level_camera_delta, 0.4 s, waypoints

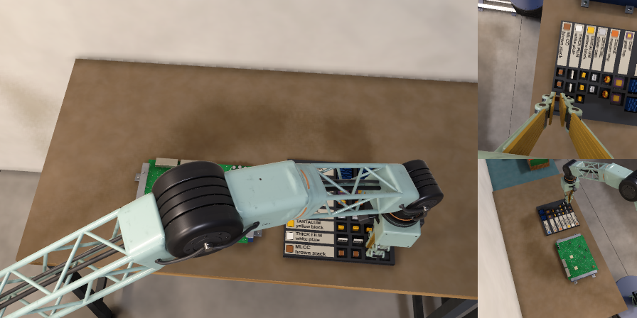R 333 1290 475, -2 100 0, 8 0 100, 11. Base. Camera 2223, -1 87 49, 100 1 0

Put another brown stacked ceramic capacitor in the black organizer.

R501509500500500498489 B500500500
